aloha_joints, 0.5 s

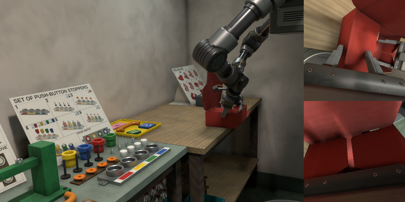R joints 52 32 -112 89 -23 -11 42, 370 -123 758, -1 48 -88, -100 -2 0, 90. L joints 44 29 -113 111 5 -55 -61, 350 55 824, 41 -40 -82, 2 -89 45, 58. Torso joints 890. Base. Camera -69 1464 1160, 51 -84 -18, -86 -51 -5
[0.771, 0.509, -1.979, 1.930, 0.093, -0.959, -1.059, 0.53, 0.905, 0.551, -1.959, 1.555, -0.403, -0.190, 0.735, 0.81, 0.890, 0.000, 0.000, 0.000]

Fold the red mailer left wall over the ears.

[0.604, 0.320, -1.581, 1.759, -0.744, -1.294, -0.766, 0.44, 0.889, 0.535, -1.963, 1.514, -0.392, -0.171, 0.721, 0.82, 0.889, 0.000, 0.000, 0.000]
